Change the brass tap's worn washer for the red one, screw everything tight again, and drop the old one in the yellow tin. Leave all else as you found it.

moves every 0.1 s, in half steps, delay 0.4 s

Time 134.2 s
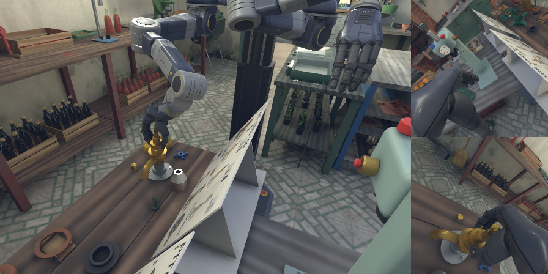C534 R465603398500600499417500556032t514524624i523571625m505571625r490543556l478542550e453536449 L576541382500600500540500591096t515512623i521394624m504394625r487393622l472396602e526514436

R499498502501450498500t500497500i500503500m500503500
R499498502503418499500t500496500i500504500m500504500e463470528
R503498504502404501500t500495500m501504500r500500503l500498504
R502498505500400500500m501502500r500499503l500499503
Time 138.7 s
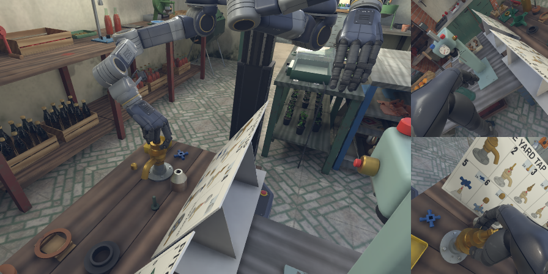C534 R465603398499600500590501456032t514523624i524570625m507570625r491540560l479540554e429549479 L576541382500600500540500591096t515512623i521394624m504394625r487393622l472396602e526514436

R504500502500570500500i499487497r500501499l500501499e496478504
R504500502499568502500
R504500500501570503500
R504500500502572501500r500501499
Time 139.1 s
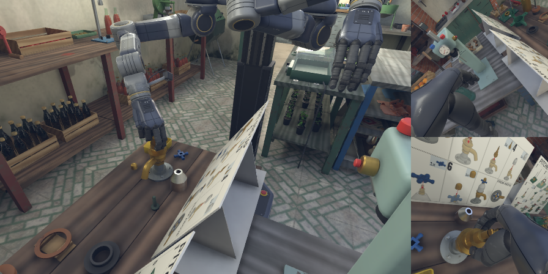C534 R464603398500600501546501411031t514523624i523570625m506570624r490541558l479541552e424544491 L576541382500600500540500591096t515512623i521394624m504394625r487393622l472396602e526514436

R504500500500580500500
R504500500501592503500e527520433
R503500499501598503500
R503500499501602503500e552518407
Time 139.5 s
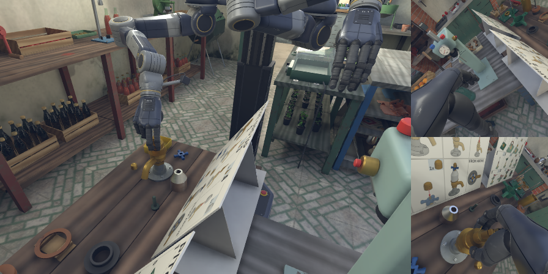C534 R465603398500600501495501400031t514524624i524570625m506570624r490542557l478542551e423541491 L576541382500600500540500591096t515512623i521394624m504394625r487393622l472396602e526514436

R503500499501602503500
R501500498501602503500e566522415
R501500498504602502500e568518423
R500502500504602502500t507528491r500501499e563490429
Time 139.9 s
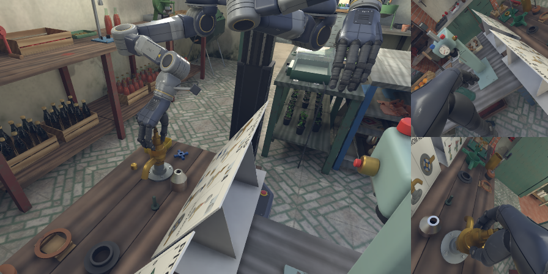C534 R465603398501600500425500433031t514524624i524570625m506570624r490542556l478542551e431546474 L576541382500600500540500591096t515512623i521394624m504394625r487393622l472396602e526514436

R500502500502602501500e560458430
R500502500502604501500e559446438
R500500500502580501500e548460455
R500500500502538501500
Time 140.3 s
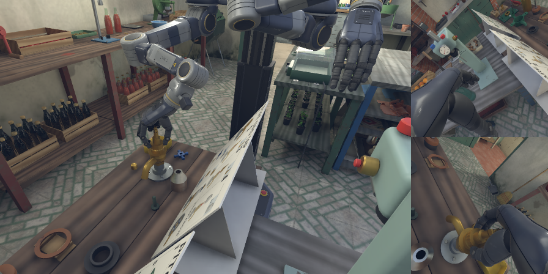C534 R465603398500600500400500494031t513524624i524570625m506570624r490542556l478542551e441550462 L576541382500600500540500591096t515512623i521394624m504394625r487393622l472396602e526514436

hold
hold
hold
R500500500500504500500t503514497i499493499m500494499e504490497
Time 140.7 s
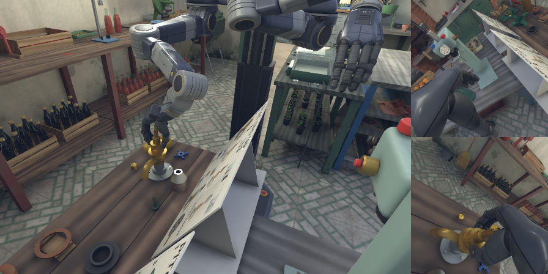C534 R465603398500600500417500555031t515524624i524571625m506570624r490543556l478542551e453540449 L576541382500600500540500591096t515512623i521394624m504394625r487393622l472396602e526514436

Rt499500500i500499500m500499500e504484496
R500500500500498500500t500499500i500501500m500501500
R500500500502484501500t500497500i500503500m500503500e501482498
R500500500502448501500t501497500i500504500m500504500e485456508
